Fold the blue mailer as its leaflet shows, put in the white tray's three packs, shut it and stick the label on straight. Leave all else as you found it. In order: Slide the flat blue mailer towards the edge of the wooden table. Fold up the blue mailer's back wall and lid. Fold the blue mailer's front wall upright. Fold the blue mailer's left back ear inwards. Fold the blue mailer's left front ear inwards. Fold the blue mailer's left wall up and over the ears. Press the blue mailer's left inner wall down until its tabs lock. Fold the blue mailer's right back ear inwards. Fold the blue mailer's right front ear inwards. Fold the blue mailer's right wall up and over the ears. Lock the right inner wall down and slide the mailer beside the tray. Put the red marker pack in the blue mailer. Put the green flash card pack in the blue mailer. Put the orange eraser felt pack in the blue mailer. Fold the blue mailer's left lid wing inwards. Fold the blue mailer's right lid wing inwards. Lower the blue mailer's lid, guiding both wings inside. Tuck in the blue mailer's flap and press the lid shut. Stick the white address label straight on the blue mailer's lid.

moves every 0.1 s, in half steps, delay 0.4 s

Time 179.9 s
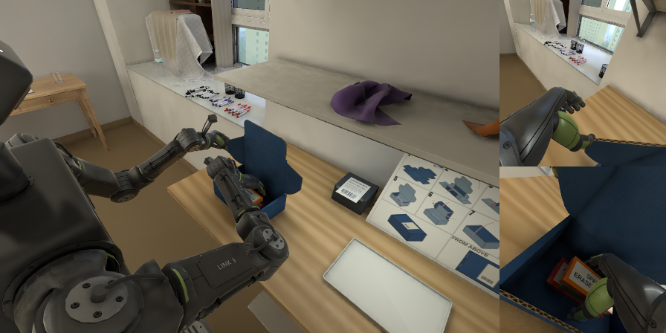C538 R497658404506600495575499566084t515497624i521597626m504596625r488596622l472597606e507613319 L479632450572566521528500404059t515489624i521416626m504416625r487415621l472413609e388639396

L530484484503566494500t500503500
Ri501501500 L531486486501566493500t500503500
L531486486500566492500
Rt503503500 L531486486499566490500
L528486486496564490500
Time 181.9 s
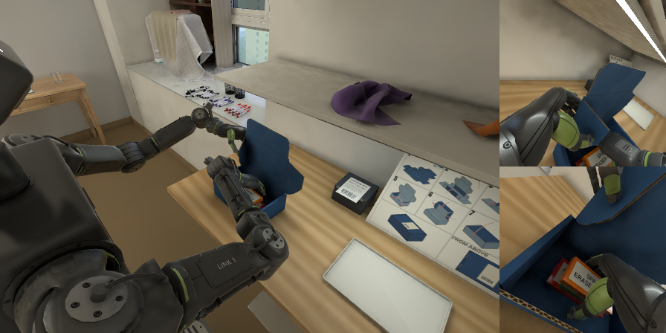C538 R497658404506600494575499566084t515497625i521597626m504596625r488596622l472597606e507613319 L497623429544551426413505451047t513485624i521424625m504424625r488426621l472425609e394620413

Rt501505500i500498500m500499500 L507498496497486503500t502495500i500503500m500503500l500503500
Ri500498500 L507498496496486501500t502495500i500503500m500503500r500503500l500503500
L507500496497488500500t502495500i500503500m500503500r500503500l500503500
Rt501503501 L504498496499488499500t502495499i500503500m500503500r500503500l501503500
Rm500501500 L504498496499486499500i500503500m500503500r500503500l501503500
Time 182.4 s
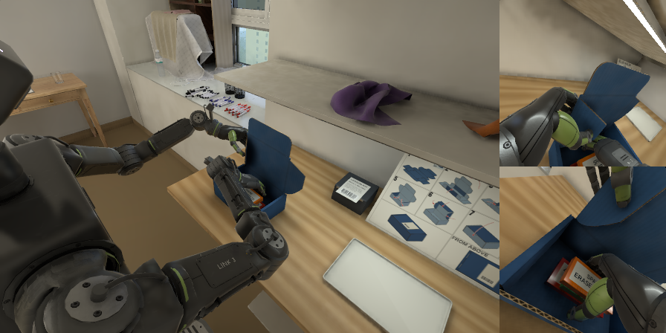C538 R497658404506600494575499566083t514498624i521597626m504595625r488596622l472597606e507613319 L499622429552549430419502441036t514479624i521430625m504428625r488431621l472429609e391622412

Rt501502501 L501498496499486499500t501495499i500503499m500503500r500503500l500503500
L501498496
Lt502495500i500503500m500502500r500501500l500502500
Ri500499500 Lt502493499i500503500m500502500r500501500
Lt502492499i500505500m500503500r500502499l500502500
